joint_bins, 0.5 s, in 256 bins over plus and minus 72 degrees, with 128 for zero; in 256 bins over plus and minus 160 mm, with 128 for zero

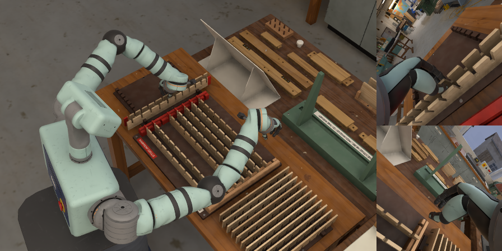R joints 82 18 -32 48 62 -87 48, 709 -69 151, 0 0 -100, 98 18 0, 20, tips 12 23 104, 18 55 105, 3 55 105. L joints 106 61 -125 94 -122 96 -59, 497 376 40, 0 0 -100, 17 -98 0, 6, tips 13 -30 104, 18 -48 105, 3 -48 105. Torso joints 249. Base. Camera -51 -904 1585, 28 55 -78, 89 -46 0

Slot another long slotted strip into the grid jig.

128 128 128 128 128 128 128 63 128 128 128 128 128 128 128 128 128 128 128 128 128 128 128 128 0 129 122 126 127 132 127 129 130 128 128 128 128 128
